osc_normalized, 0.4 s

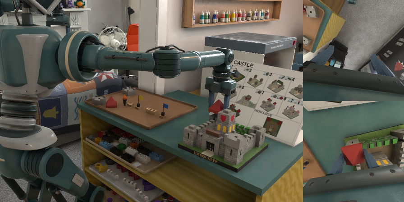R 303 -668 911, 0 0 -100, -35 -94 0, 54. L 478 233 1102, 0 0 -100, 0 100 0, 110. Base. Camera -820 -830 1322, 88 35 -33, 38 -93 2

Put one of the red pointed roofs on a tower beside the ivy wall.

[-0.010, -0.003, -0.026, 0.008, 0.012, 0.000, 0.13, 0.000, 0.000, 0.000, 0.000, 0.000, 0.000, -1.00, 0.000, 0.000, 0.000]
